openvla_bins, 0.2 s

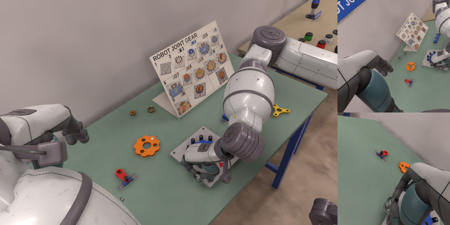R 101 208 841, 8 71 70, -84 -34 44, 4, tips 24 39 133, 27 73 136, 9 54 82. L -163 94 415, 9 71 70, 8 69 -72, 119, tips 21 14 152, 30 -130 154, 6 -130 154. Base. Camera 820, -9 -71 -70

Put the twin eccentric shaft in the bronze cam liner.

137 89 148 130 141 142 0 128 128 128 128 128 128 128 129 127 128 128 128 128 128 128 255 128 128 128 128 128 128 128 128 128 128 128 128
